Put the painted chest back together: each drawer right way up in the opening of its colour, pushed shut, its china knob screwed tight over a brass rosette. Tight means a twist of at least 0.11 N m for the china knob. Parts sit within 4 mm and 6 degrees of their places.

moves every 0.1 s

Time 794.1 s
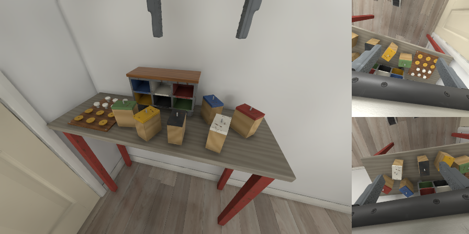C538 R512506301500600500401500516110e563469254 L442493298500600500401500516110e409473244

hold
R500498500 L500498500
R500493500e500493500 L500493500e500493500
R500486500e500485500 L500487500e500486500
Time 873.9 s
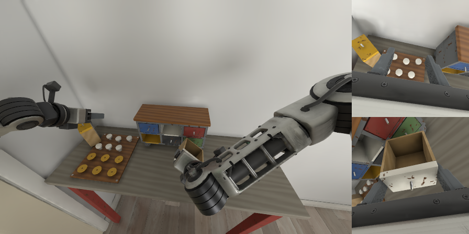C538 R514602311498567574582543463089e577529292 L421577346509562578599500488063e375536244

R465494509518486472500
R466493509517488472500
R467493512516491472500e444512497
R470494516514493474500e464523497
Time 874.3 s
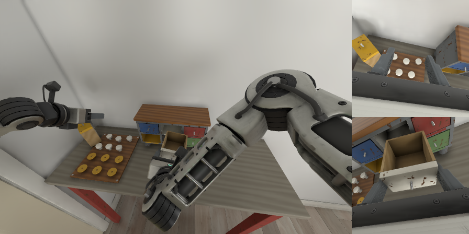C538 R499599316509545589598510485089e548529294 L421577346509562578599500488063e375536244

R481497517509495483500e486522499
R493498517504498492500e502514500
R499499511502499498500
hold
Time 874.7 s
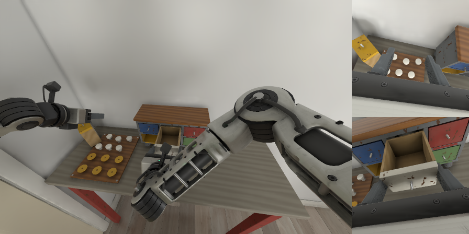C538 R496599322511539592599500488089e545536293 L421577346509562578599500488063e375536244

hold
hold
hold
R501500502e502503500
R501500504e506506501
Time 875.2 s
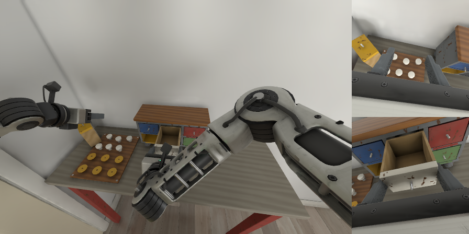C538 R496599322510539592599500489089e546537294 L421577346509562578599500488063e375536244

R501499505e507506501
R500500505e506504501
R500499506e506502501
R501500506
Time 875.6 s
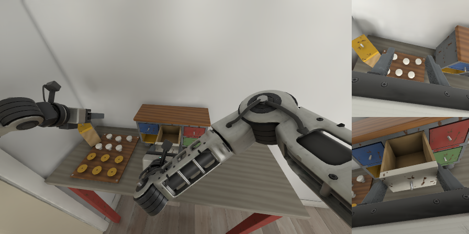C538 R496598325510539592599500489089e548539294 L421577346509562578599500488063e375536244

R501500505
R500500503
hold
hold
hold
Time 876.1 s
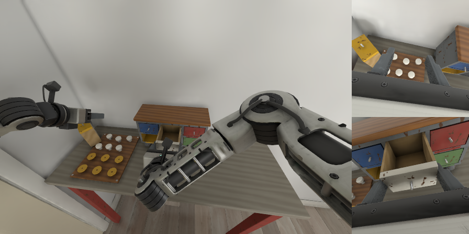C538 R496598326510539592599500489089e549539294 L421577346509562578599500488063e375536244

R502500509
R503500520
R504500529e509500501
R503500532e514507501
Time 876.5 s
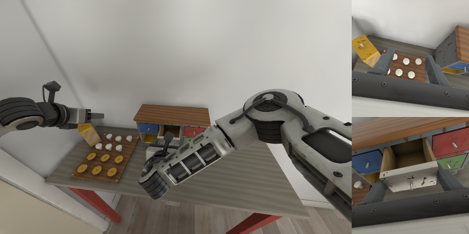C538 R497599332510539592599500489089e551538294 L421577346509562578599500488063e375536244

R503500529e513507501
R503500523
R501499513
R501499505500500500510
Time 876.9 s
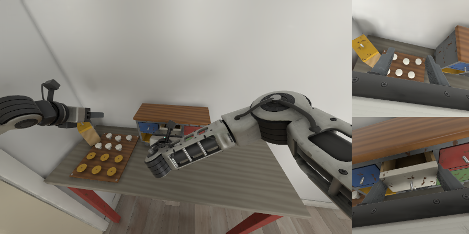C538 R498598343510539592599500489089e554539294 L421576346509562578599500488063e375536243

R501500501500500500508
R500500500
hold
R499501498
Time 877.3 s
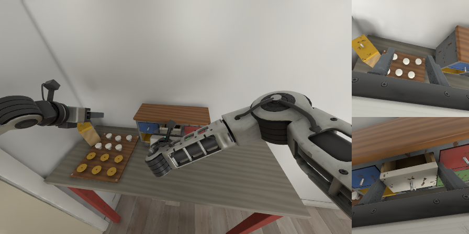C538 R498598344510539592599500489097e554539295 L421576346509562578599500488063e375536243

R499500492
R498500485
R498500481
R498501482
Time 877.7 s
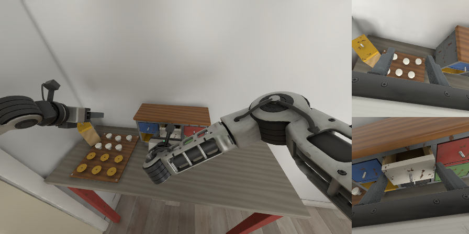C538 R498598338510539592599500489097e554539294 L421576346509562578599500488063e375536243

R499500489
R500500496
hold
hold
R500500500500500500465
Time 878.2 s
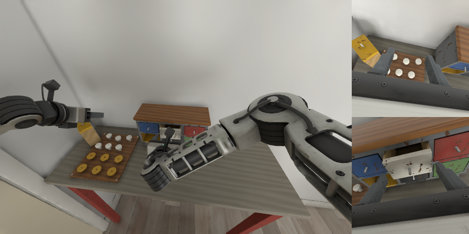C538 R497598335510539592599500489097e553540294 L421576346509562578599500488063e375536243

hold
hold
hold
R500500505
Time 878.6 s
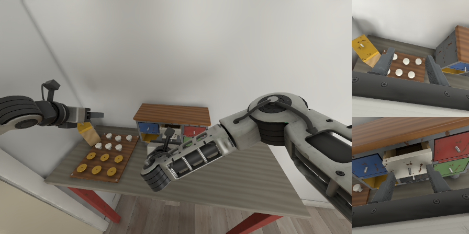C538 R497598335510539592599500489062e553540294 L421576346509562578599500488063e375536243

R501500513
R503500519
R503500521
R502500516
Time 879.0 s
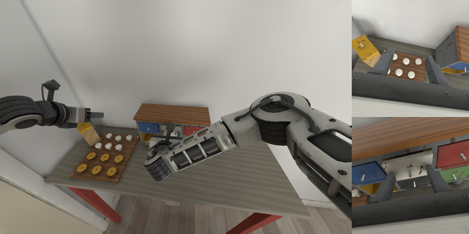C538 R498598342511539592599500489062e554539294 L421576346509562578599500488063e375536243

R501500509
hold
R500500501
hold
hold
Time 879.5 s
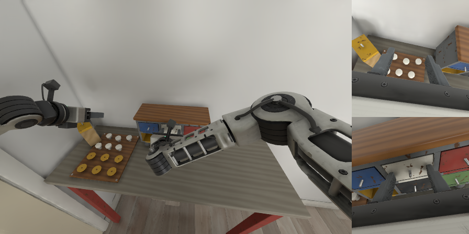C538 R498598345510539592599500489062e555539295 L421576346509562578599500488063e375536244

R500500492 L495503503497497499500
R502499482499500500500 L489506506494493498500
R515496474496500500500 L479510510491487496500
R532491471493500501500 L470514515488481494500
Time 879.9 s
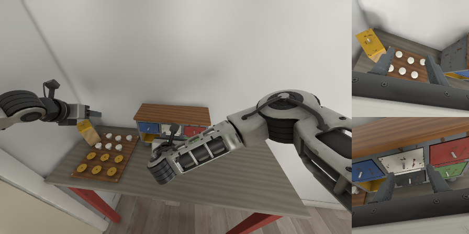C538 R501597338510541591599500489062e558538295 L416578348504567574600496499063e376536247

R547487477490500501500 L462517519485476494500
R556485486487500501500 L459520520484474495510
R561485492487501501500 L456522521485472497500
R562484493487501502500e566470473 L456523520487471499500
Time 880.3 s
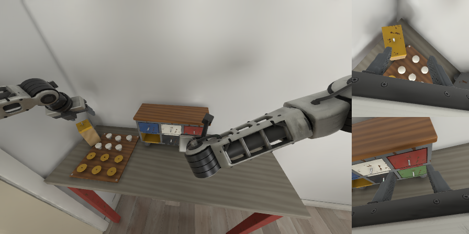C538 R527590330510558581599500489062e582528291 L396588358482584552590493542073e378536261

R561484494487500502500 L460524518489474500500
R561484495487500501500 L466524515492478502500
R561484495487500501500 L479521510495486502500
R560484495487500501500 L491516504
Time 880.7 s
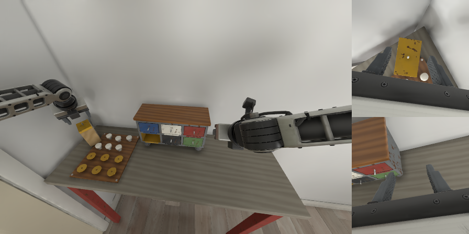C538 R553583328508572569599500489062e609518272 L384598364470588536576500565073e384538274

R558485495488501502500 L497509500500499501500
R553486495489501502500 L499503500
R540489497491500501500
R525493498494500500500
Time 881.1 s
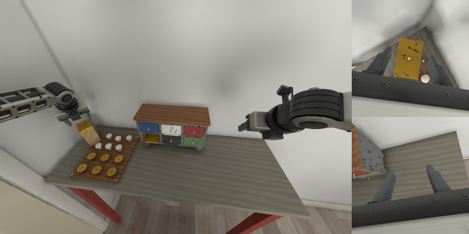C538 R572578326506582557599501489062e623516252 L384599364469588536576500566073e384538275

R512497499
R504499500499500499500
hold
hold
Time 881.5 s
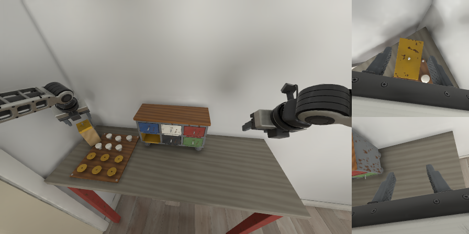C538 R574578326506583556599500489062e625516250 L384599364469588536576500565073e385538275

L501505499500497500500
L502511499500495500500
L503520499500496500500
L502524500500497500500
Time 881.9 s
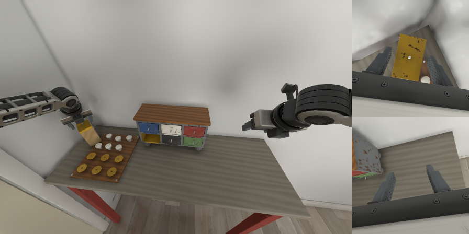C538 R574578326507583556599500489062e625516250 L385605363467588534572500569073e385540276

L500520500
L500513500e502499504
L500506500e501498502
Re499497500 L500501501
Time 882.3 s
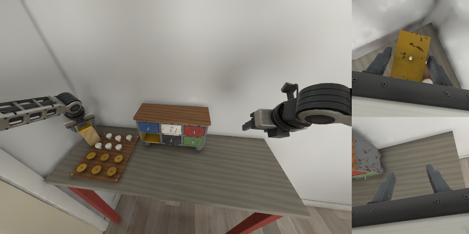C538 R574577326507583556599500489062e625516250 L385609363467588534571500570073e387540278

L500501500
hold
hold
L500500500500500500474
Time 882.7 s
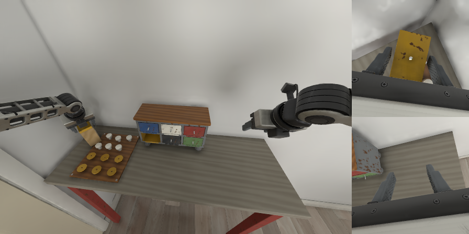C538 R574577326507583556599500489062e624515250 L385610363466588534571500570073e387540278

hold
hold
hold
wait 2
L500492499
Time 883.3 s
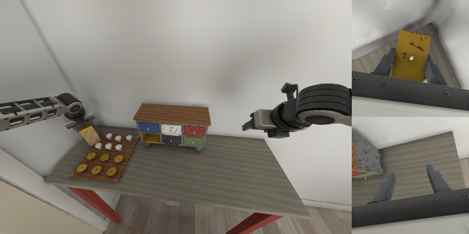C538 R574577326507583556599500489062e624515250 L385610363467588534571500570056e387540278

L502482498501502500500
L512470494503509499500
L522464486505517498500
L532469480509526499500
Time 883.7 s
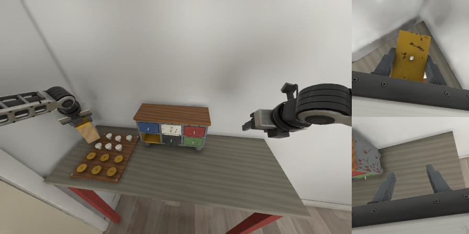C538 R574577326507583556599500489062e624515250 L390599360473587541580497560056e382537270

L539480475511532501500
L541490472513533503500
L541495472514533506500
L541499472516532508500
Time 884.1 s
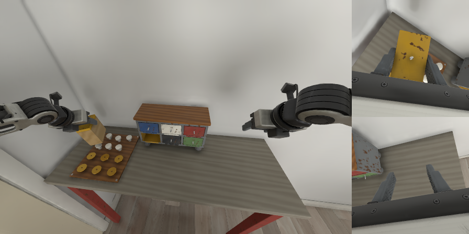C538 R574577326507583556599500489062e624515250 L406593349494576565599494516056e376536251

L540500472517531510500
L539502472518529512500
Re500500500 L538503474518527514500e499504478
L535504476518524514500
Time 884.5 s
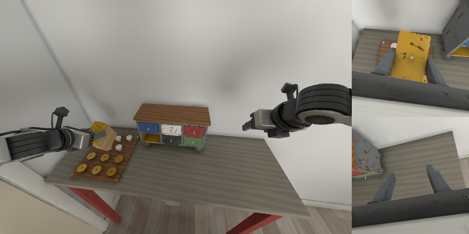C538 R574577326507583556599500489062e624515250 L423594337514557581596514474056e375536239

L531504480518521514500
L529506481517519514500
L529507482518518515500
L528508483519517517500
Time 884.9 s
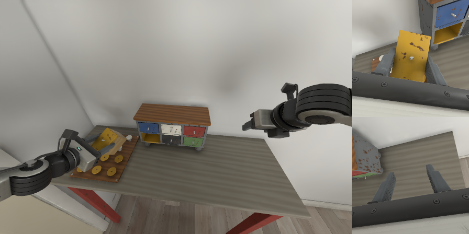C538 R574577326507583556599500489062e624515250 L436596329528540587579542456056e375539238

L530511483521517520500
L533514483522517521500
L535516484523517522500e512506560
L535517486524516523500e517519556
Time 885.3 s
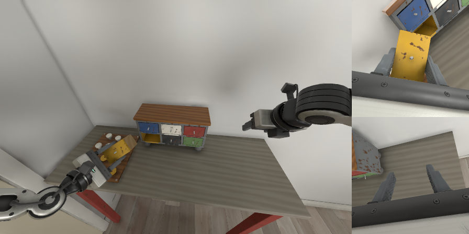C538 R574577326507583556599500489062e624515250 L449602321541522589550576459056e377540257

L536519488525514523500e520531546
L536519493525513523500e522537534
L534519499524511522500e521537523
L531518506522509520500e520533517
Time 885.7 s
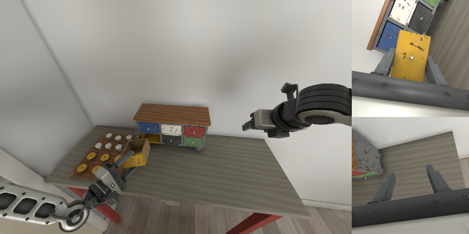C538 R574577326507583556599500489062e624515250 L465610318553505584514598485056e386555272

L522512512515506513500
L512506514508503507500
L504501509
L501500503
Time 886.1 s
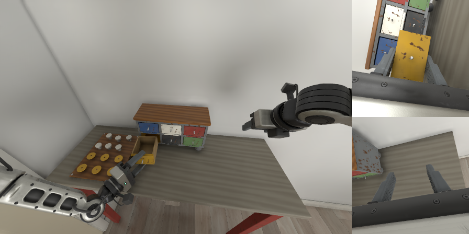C538 R574577326507583556599500489062e624515250 L471614323558500582500600500056e391561277

hold
hold
L500500502
L500500504
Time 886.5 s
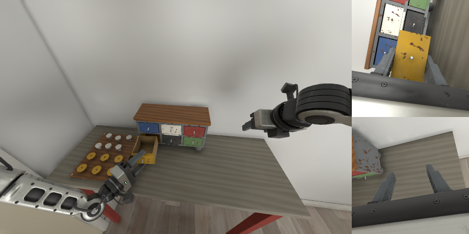C538 R574577326507583556599500489062e624515250 L471614324558500582500600500056e391561277

L501500505501500500500
L501500506
L501499506
L501499506
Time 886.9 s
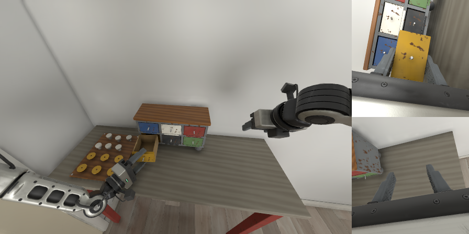C538 R574577326507583556599500489062e624515250 L472614326558500582500600500056e392561278

L501499506
L500500500
hold
hold
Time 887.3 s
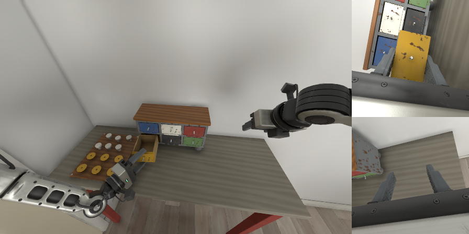C538 R574577326507583556599500489062e624515250 L472614325558500582500600501056e391561277

hold
hold
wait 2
L500499500501501500500
hold
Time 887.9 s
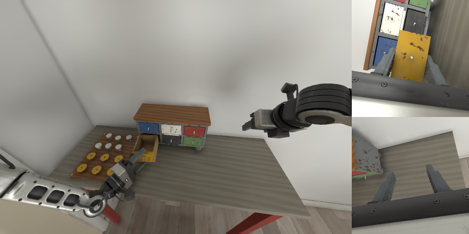C538 R574577326507583556599500489062e624515250 L472614325558499581500600501056e391561277

L500500502
L501500504
L501500506
L501500506
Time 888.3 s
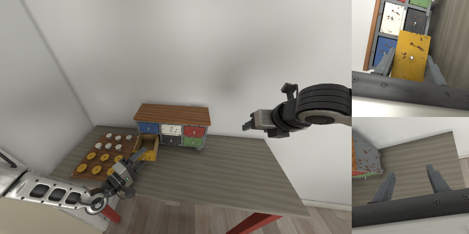C538 R574577326507583556599500489062e624515250 L472614327559498581500600502056e392561278

L500500500500500500500
hold
hold
hold
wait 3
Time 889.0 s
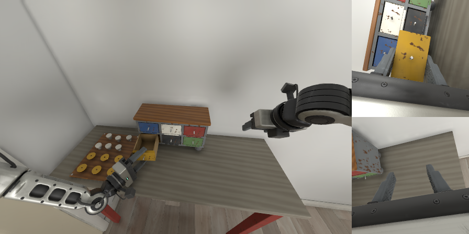C538 R574577326507583556599500489062e624515250 L472614327559499581500600502056e392561278

L500500498
L500500497
L499500496
L499500496
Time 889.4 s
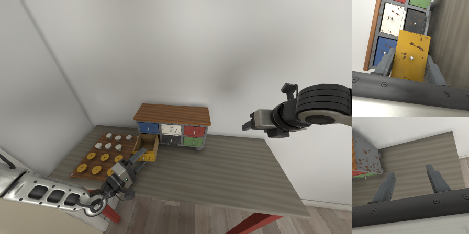C538 R574577326507583556599500489062e624515250 L472614326559499581500600502056e392561277

hold
L500500499
hold
hold
L500500500500503501500
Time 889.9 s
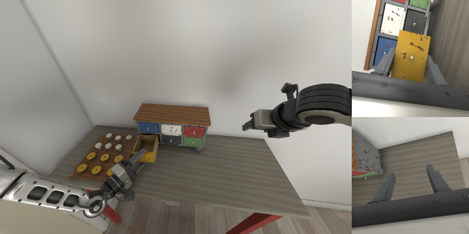C538 R574577326507583556599500489062e624515250 L472614325559499581500600501056e391561277

L500500499501505501500
L500500499501505500500
L500499500501505500500
L500499500
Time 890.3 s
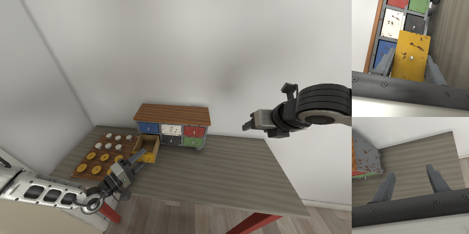C538 R574577326507583556599500489062e624515250 L472614325565498576499600503056e391559277

hold
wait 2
L501500501
L501499502
L501499503
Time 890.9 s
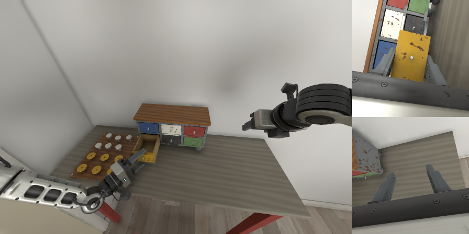C538 R574577326507583556599500489062e624515250 L472614325565498576499600503056e391559277

L501499504
L501500505
L501500506
L501499506
